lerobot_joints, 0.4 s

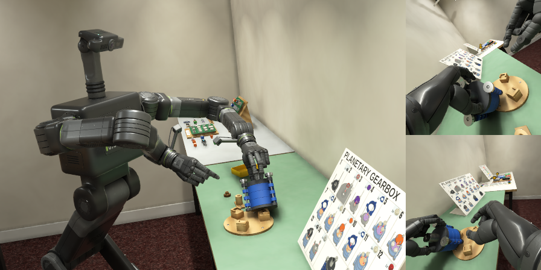R joints 99 1 -119 123 -154 112 8, 428 40 164, 70 44 -56, 64 -73 23, 10, tips 15 29 125, 15 65 126, 7 44 75, -10 40 66, -22 39 60. L joints 66 62 -78 108 81 -16 -5, 515 153 121, 32 -39 -86, -60 62 -51, 64, tips 14 -9 124, 23 -88 126, 6 -89 125, -10 -40 65, -22 -39 59. Torso joints 293. Base. Camera 1139 -1040 628, -55 80 -24, 84 53 -12
{"right_j1.pos": 99.2, "right_j2.pos": 1.3, "right_j3.pos": -119.2, "right_j4.pos": 123.4, "right_j5.pos": -154.5, "right_j6.pos": 112.1, "right_j7.pos": 8.3, "right_grip.pos": 11, "right_thumb_x.pos": 15.0, "right_thumb_y.pos": 29.4, "right_thumb_z.pos": 124.6, "right_index_x.pos": 15.1, "right_index_y.pos": 64.9, "right_index_z.pos": 125.7, "right_middle_x.pos": 6.8, "right_middle_y.pos": 44.1, "right_middle_z.pos": 74.6, "right_ring_x.pos": -9.9, "right_ring_y.pos": 40.2, "right_ring_z.pos": 66.2, "right_little_x.pos": -21.5, "right_little_y.pos": 39.2, "right_little_z.pos": 59.9, "left_j1.pos": 65.8, "left_j2.pos": 61.7, "left_j3.pos": -78.1, "left_j4.pos": 107.9, "left_j5.pos": 81.0, "left_j6.pos": -15.6, "left_j7.pos": -4.8, "left_grip.pos": 67, "left_thumb_x.pos": 14.4, "left_thumb_y.pos": -9.4, "left_thumb_z.pos": 124.4, "left_index_x.pos": 23.3, "left_index_y.pos": -88.3, "left_index_z.pos": 125.7, "left_middle_x.pos": 5.9, "left_middle_y.pos": -88.8, "left_middle_z.pos": 125.0, "left_ring_x.pos": -9.8, "left_ring_y.pos": -39.9, "left_ring_z.pos": 65.4, "left_little_x.pos": -21.6, "left_little_y.pos": -39.3, "left_little_z.pos": 58.7, "t1.pos": 293.1, "forward.pos": 0.0, "left.pos": 0.0, "turn_left.pos": 0.0}

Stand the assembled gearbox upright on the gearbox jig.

{"right_j1.pos": 99.3, "right_j2.pos": 1.3, "right_j3.pos": -119.1, "right_j4.pos": 123.4, "right_j5.pos": -154.4, "right_j6.pos": 112.0, "right_j7.pos": 8.2, "right_grip.pos": 11, "right_thumb_x.pos": 15.1, "right_thumb_y.pos": 29.7, "right_thumb_z.pos": 124.6, "right_index_x.pos": 14.7, "right_index_y.pos": 64.4, "right_index_z.pos": 125.7, "right_middle_x.pos": 6.5, "right_middle_y.pos": 44.0, "right_middle_z.pos": 74.5, "right_ring_x.pos": -9.9, "right_ring_y.pos": 40.3, "right_ring_z.pos": 66.2, "right_little_x.pos": -20.6, "right_little_y.pos": 39.4, "right_little_z.pos": 59.7, "left_j1.pos": 65.1, "left_j2.pos": 61.3, "left_j3.pos": -78.5, "left_j4.pos": 107.4, "left_j5.pos": 80.9, "left_j6.pos": -14.6, "left_j7.pos": -5.3, "left_grip.pos": 75, "left_thumb_x.pos": 15.2, "left_thumb_y.pos": -2.9, "left_thumb_z.pos": 124.3, "left_index_x.pos": 23.2, "left_index_y.pos": -91.2, "left_index_z.pos": 125.5, "left_middle_x.pos": 6.0, "left_middle_y.pos": -90.9, "left_middle_z.pos": 125.0, "left_ring_x.pos": -9.8, "left_ring_y.pos": -40.1, "left_ring_z.pos": 66.6, "left_little_x.pos": -21.4, "left_little_y.pos": -39.3, "left_little_z.pos": 59.6, "t1.pos": 292.8, "forward.pos": 0.0, "left.pos": 0.0, "turn_left.pos": 0.0}
